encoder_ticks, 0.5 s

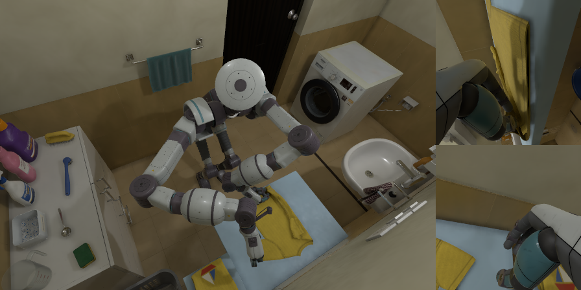R joints 130 56 -81 106 66 -83 74, 808 -258 978, -1 16 -99, 93 -35 -7, 41, tips 21 27 153, 30 88 154, 6 88 155. L joints 148 -6 -127 115 77 -115 91, 578 13 832, 0 91 -42, -100 0 0, 1, tips 21 -42 153, 24 -74 155, 9 -54 88. Torso joints 284. Base. Camera 864 -553 2055, -48 32 -82, 48 88 6
3522,2683,1128,3258,2802,1101,2887,41,21,27,153,30,88,154,6,88,155,3727,1983,606,3359,2928,739,3082,1,21,-42,153,24,-74,155,9,-54,88,284,0,0,2048

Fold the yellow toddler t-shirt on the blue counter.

3522,2683,1128,3258,2802,1101,2887,41,21,28,153,30,88,154,6,88,154,3726,1979,609,3355,2930,737,3081,15,21,-34,153,23,-83,155,9,-55,93,284,0,0,2048
